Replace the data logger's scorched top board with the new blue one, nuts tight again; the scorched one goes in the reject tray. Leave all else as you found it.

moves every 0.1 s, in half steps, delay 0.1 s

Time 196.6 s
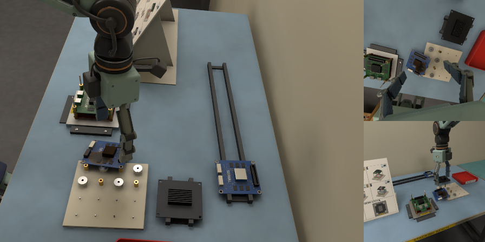C547 R476641369494600495555499417114e397540373

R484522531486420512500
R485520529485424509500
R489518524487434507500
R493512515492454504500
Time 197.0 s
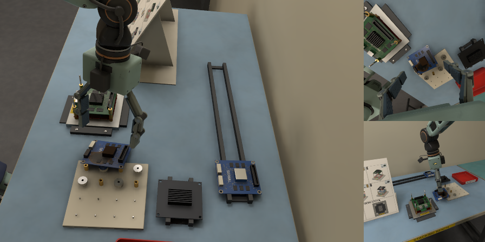C547 R472645376493598480593499463114e399541376

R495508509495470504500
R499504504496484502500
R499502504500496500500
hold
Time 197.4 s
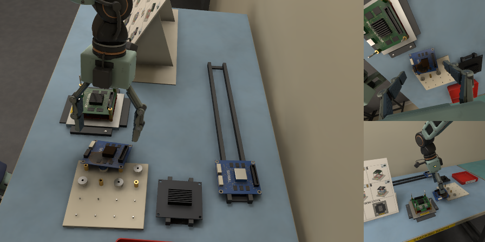C547 R472647378495597475598500482114e398541378

hold
hold
R500500500
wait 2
R500522497
R499544494498498499500
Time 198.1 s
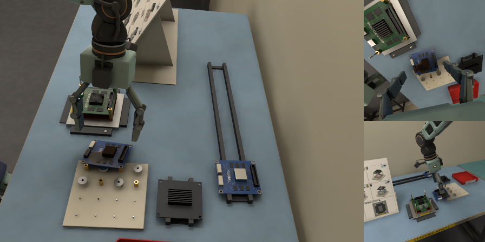C547 R471647378495597475598500481114e398541378

R499556492
R497554490
R499544489
R499528492
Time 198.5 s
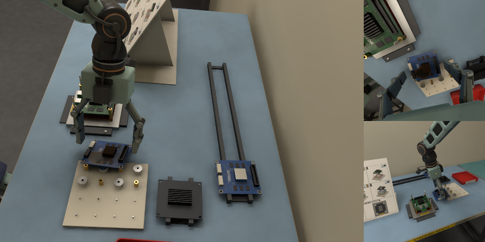C547 R471658376496597475598499482114e402543378

R498514496
hold
hold
R500500500501500498468
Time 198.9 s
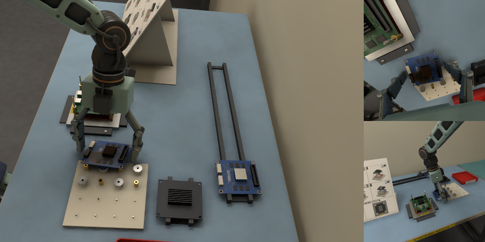C547 R471662375496597475598499482114e404544377

R500500500
hold
hold
hold
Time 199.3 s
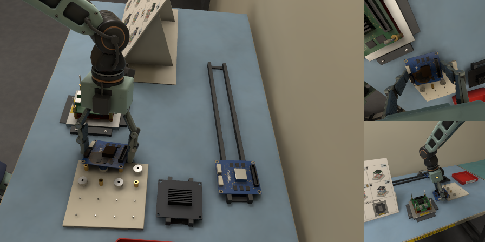C547 R471662375497597475598499482095e403543377

hold
hold
hold
hold
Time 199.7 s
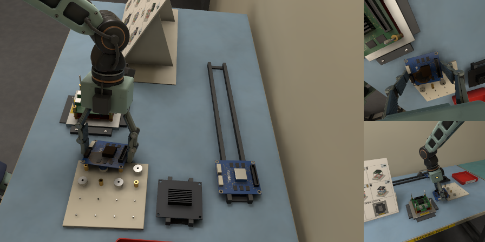C547 R471662375497597475598499482094e403543377

hold
R500484500
R500466500
R501444498
R505432491
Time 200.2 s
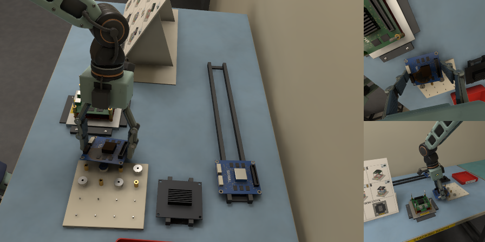C547 R471657375497597475598499482094e402542377

R513434467502500501500
R523444442506498499500
R530468419508496499500
R534488410508496499500
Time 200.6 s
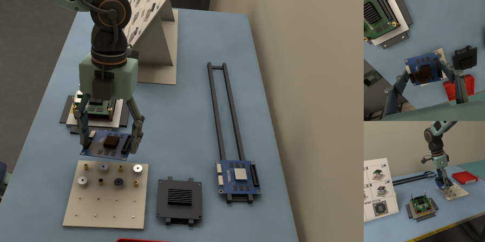C547 R475643366498598478599499483094e396540375

R536500404508496499500
R535502406510496497500
R535500406508496496500
R537500407508496496500
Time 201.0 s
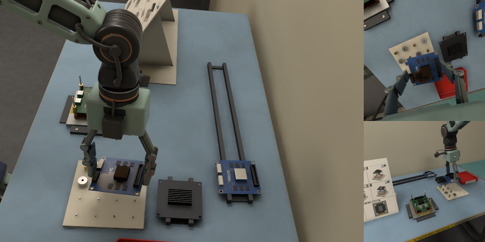C547 R482643345499599486599499486094e401543367

R535500409508496496500
R535500406508494496500
R537500407507494498500
R535500409508496499500
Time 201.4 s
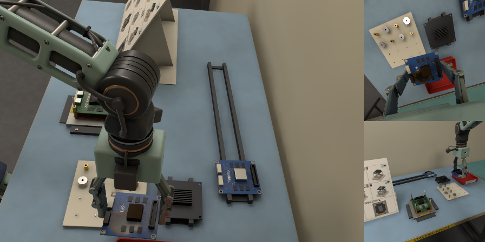C547 R490643324501600492600498490094e407549356

R533500412510496497500
R529500424507498498500
R522500446504498498500
R513502467
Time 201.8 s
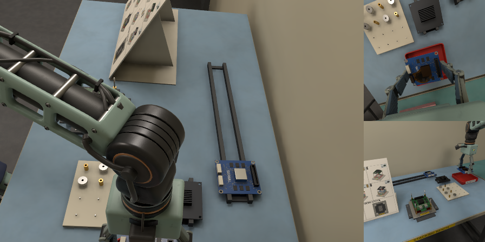C547 R497643306502600499600498493094e416560344

R505500484
R503500492
hold
hold
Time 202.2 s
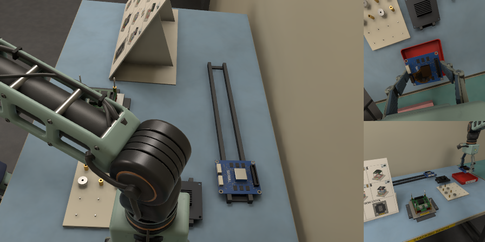C547 R498643303502600499600498493094e418563341

hold
R500498500501500498500
hold
hold
hold
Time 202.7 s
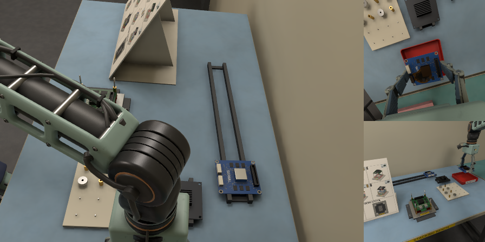C547 R498643303503600500600497493094e418563341

R503518500
R506536499500500503500
R507552501
R506556502
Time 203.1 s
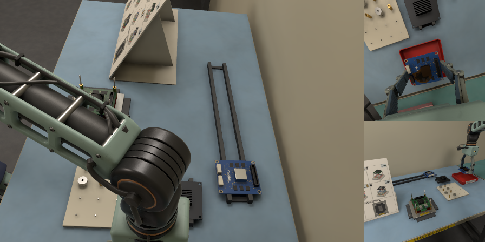C547 R499647303502600500600498493094e419565340

R503556500
R500548500
R500534500
R500520500
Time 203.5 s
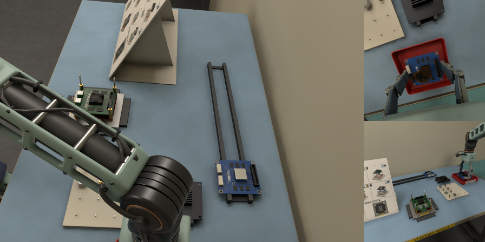C547 R500659303502600500600498493094e421568339

R500512500
R500510500
hold
hold
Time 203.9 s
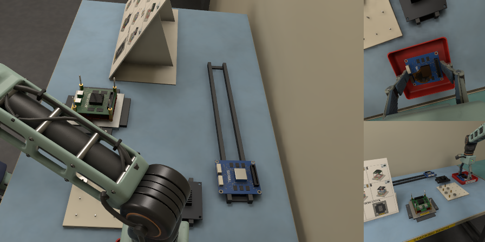C547 R500662303502600500600498493094e422569338

R500502500502498501510
hold
R500502500
hold
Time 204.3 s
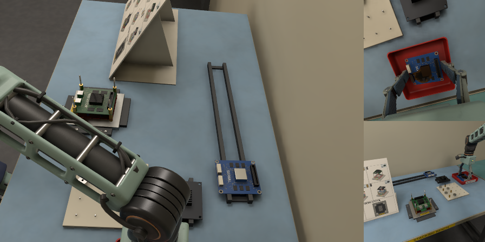C547 R500662303502600501600498494105e422569338

R500496500
R500482500
R500466500
R500456500
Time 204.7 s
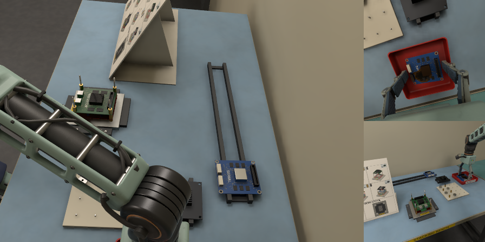C547 R500661303502600501600499494104e422569338

R502450501
R504442508
R512438520500506500500
R527454544503532500500
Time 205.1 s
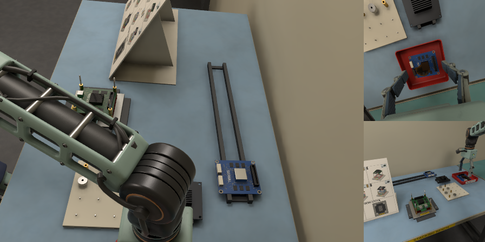C547 R500650304502600501600498494104e420566340

R541476567508558499500
R549494581510568497500
R551502585510566497500
R551504585510564497500
